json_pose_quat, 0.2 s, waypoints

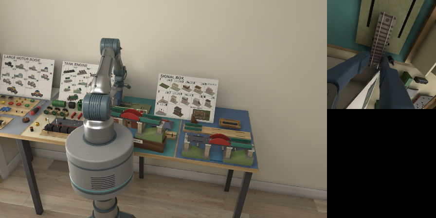R 635 -142 41, -9 9 -99, -93 35 11, 30. Base. Camera -1202 -16 1102, 83 -21 -52, -22 -97 5
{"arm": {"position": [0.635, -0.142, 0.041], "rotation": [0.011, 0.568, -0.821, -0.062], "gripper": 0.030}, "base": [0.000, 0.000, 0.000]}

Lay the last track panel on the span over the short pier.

{"arm": {"position": [0.635, -0.142, 0.084], "gripper": 0.000}}
